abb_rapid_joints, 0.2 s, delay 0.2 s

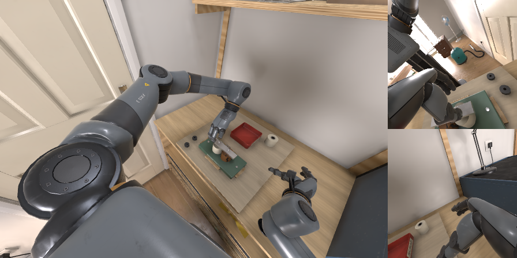R joints 3 44 -50 131 -32 -81 145, 496 -141 166, 71 39 -58, 48 -88 1, 96, tips 17 -13 122, 29 106 123, 6 107 125, -13 40 67. L joints 83 46 -96 63 -60 106 25, 514 173 163, -4 1 -100, 99 -9 -4, 43, tips 17 -17 123, 26 -76 125, 6 -76 124, -13 -40 67. Torso joints 675. Base. Camera 117 44 639, 57 37 -73, 55 -84 0
T_ROB_R: MoveAbsJ [2.7,43.8,-50.2,131.3,-32.1,-80.6,144.9], vmax, fine, tool0;
T_ROB_R: g_MoveTo 96.0;
T_ROB_R: Set_thumb [16.9,-13.0,121.8];
T_ROB_R: Set_index [29.1,106.0,123.5];
T_ROB_R: Set_middle [5.6,107.0,124.6];
T_ROB_R: Set_ring [-13.1,40.3,66.7];
T_ROB_L: MoveAbsJ [83.1,46.2,-95.5,62.8,-60.1,106.3,24.5], vmax, fine, tool0;
T_ROB_L: g_MoveTo 43.0;
T_ROB_L: Set_thumb [16.5,-16.9,123.3];
T_ROB_L: Set_index [26.2,-76.4,124.9];
T_ROB_L: Set_middle [5.6,-76.3,124.5];
T_ROB_L: Set_ring [-13.1,-40.4,66.8];
Set_torso [674.9];
Set_base [0.0,0.0,0.0];

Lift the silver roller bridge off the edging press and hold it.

T_ROB_R: MoveAbsJ [2.8,43.8,-50.3,131.3,-32.2,-80.6,144.9], vmax, fine, tool0;
T_ROB_R: Set_thumb [16.8,-12.7,121.9];
T_ROB_R: Set_index [29.1,105.9,123.5];
T_ROB_R: Set_ring [-13.0,40.3,66.6];
T_ROB_L: MoveAbsJ [85.5,38.2,-95.8,61.8,-63.4,108.0,20.0], vmax, fine, tool0;
T_ROB_L: g_MoveTo 43.1;
T_ROB_L: Set_thumb [16.6,-16.4,123.3];
T_ROB_L: Set_index [25.8,-76.4,124.8];
T_ROB_L: Set_middle [5.6,-75.9,124.4];
T_ROB_L: Set_ring [-13.3,-40.6,66.2];
